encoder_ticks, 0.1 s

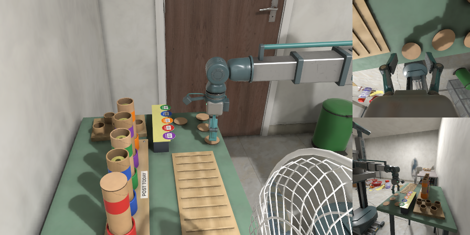R joints 8 87 108 108 0 -87 2, 718 -91 44, 0 0 -100, -18 -98 0, 67. Torso joints 579. Base. Camera 923 723 599, -8 -85 -51, -100 9 0
2137,3035,108,108,2049,1060,2076,67,579,0,0,2048

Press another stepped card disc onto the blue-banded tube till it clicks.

2137,3010,109,109,2049,1086,2076,67,579,0,0,2048
